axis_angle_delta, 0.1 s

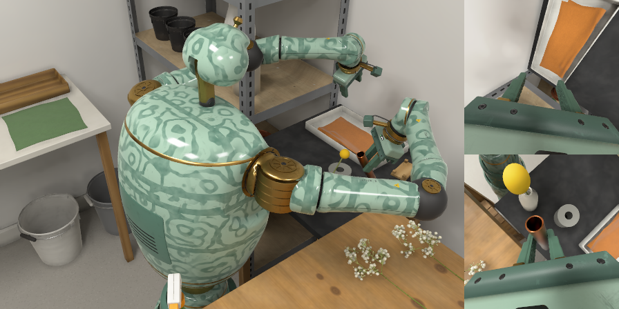R 469 -222 154, -21 39 -90, 63 75 18, 23. L 677 -6 237, 49 19 -85, -87 4 -49, 60. Base. Camera -547 -778 1044, 53 59 -61, 73 -68 -2

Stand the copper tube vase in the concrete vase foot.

right position: 1.7 4.2 0.2; rotation: 0.40 0.78 -0.48 13.5; gripper: 0.0
left position: 0.0 0.0 0.0
base: 0.0 0.0 0.0
